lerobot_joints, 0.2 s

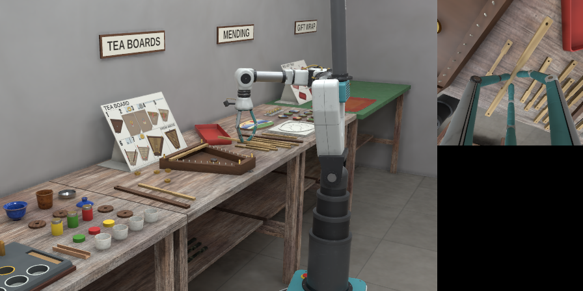R joints 79 76 -73 104 -94 92 -48, 471 -381 67, 0 0 -100, -25 -97 0, 21, tips 0 -6 200, 18 14 200, -17 13 200. Torso joints 285. Base. Camera -212 1920 687, 32 -91 -26, -94 -33 1
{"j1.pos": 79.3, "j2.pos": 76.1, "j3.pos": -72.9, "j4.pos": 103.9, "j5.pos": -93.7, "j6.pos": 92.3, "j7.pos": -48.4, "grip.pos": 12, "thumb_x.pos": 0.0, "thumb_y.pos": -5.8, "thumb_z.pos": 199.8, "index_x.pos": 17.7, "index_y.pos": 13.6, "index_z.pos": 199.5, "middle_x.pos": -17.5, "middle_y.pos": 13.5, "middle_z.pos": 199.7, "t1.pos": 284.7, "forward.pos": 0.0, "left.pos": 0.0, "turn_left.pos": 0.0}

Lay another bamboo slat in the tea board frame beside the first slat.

{"j1.pos": 81.2, "j2.pos": 71.9, "j3.pos": -72.0, "j4.pos": 102.1, "j5.pos": -93.5, "j6.pos": 95.8, "j7.pos": -58.2, "grip.pos": 3, "thumb_x.pos": 0.0, "thumb_y.pos": 0.7, "thumb_z.pos": 197.7, "index_x.pos": 17.7, "index_y.pos": 10.8, "index_z.pos": 199.4, "middle_x.pos": -17.7, "middle_y.pos": 10.6, "middle_z.pos": 199.4, "t1.pos": 284.7, "forward.pos": 0.0, "left.pos": 0.0, "turn_left.pos": 0.0}
